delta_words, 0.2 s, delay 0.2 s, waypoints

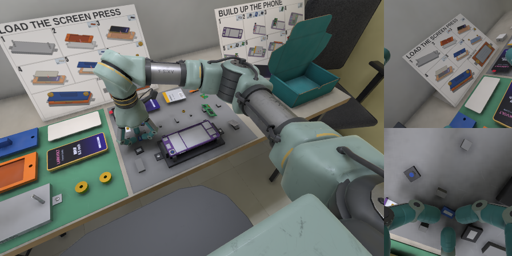R -166 472 368, 0 100 0, 40 0 -92, 20, tips 0 -18 133, 16 9 133, -16 9 133. L -462 237 223, 25 6 97, 97 1 -25, 142, tips 0 82 147, 71 -41 147, -71 -41 147. Base. Head -27 49. Camera 1284, 0 76 65, 100 0 0

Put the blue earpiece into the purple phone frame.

R down 9 cw 1 open 1i500500500m500500500 L right 0 B500500500 E502498
